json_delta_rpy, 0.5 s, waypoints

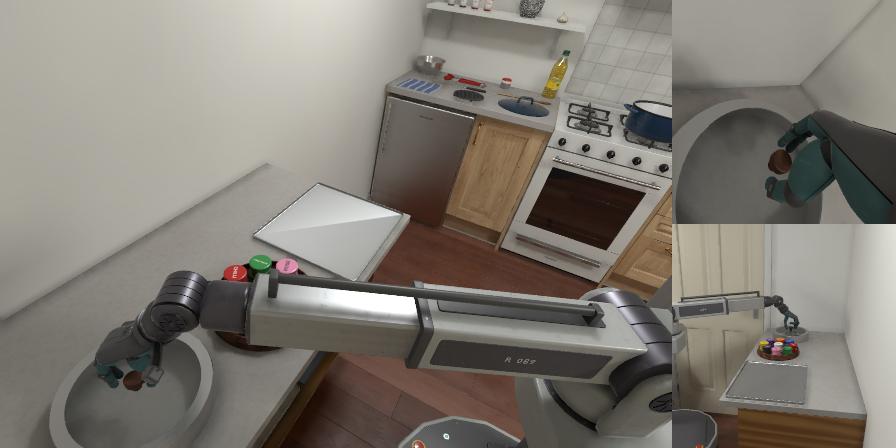R 850 110 936, 0 0 -100, 100 9 0, 45, tips 15 17 122, 23 77 123, 6 78 123, -9 31 78, -19 32 70. Camera 508 419 1565, 5 -80 -60, -99 -13 9

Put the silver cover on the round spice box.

{"arm": {"position": {"x": 0.1, "y": 0.1, "z": 0.3}, "grip": 0.33, "thumb": {"thumb_x": 0.1, "thumb_y": 7.6, "thumb_z": 0.0}, "index": {"index_x": 0.0, "index_y": -10.1, "index_z": 0.0}, "middle": {"middle_x": 0.0, "middle_y": -7.0, "middle_z": 0.0}, "ring": {"ring_x": -0.2, "ring_y": 0.0, "ring_z": -0.5}, "little": {"little_x": 1.2, "little_y": 0.8, "little_z": 0.6}}}
